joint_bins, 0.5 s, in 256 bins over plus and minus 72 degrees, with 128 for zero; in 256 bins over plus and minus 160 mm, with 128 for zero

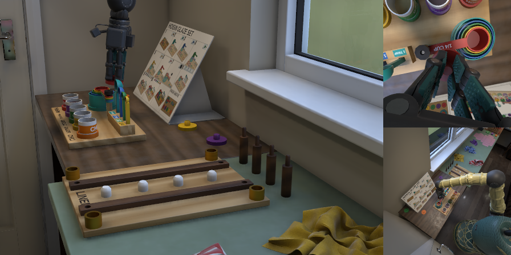R joints 149 -2 3 103 5 -53 38, 713 -163 143, -11 7 -99, 61 79 -2, 14. Torso joints 504. Base. Camera 90 -1734 497, 47 83 -30, 87 -50 0

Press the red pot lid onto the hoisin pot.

133 126 146 142 120 131 110 20 128 128 128 128
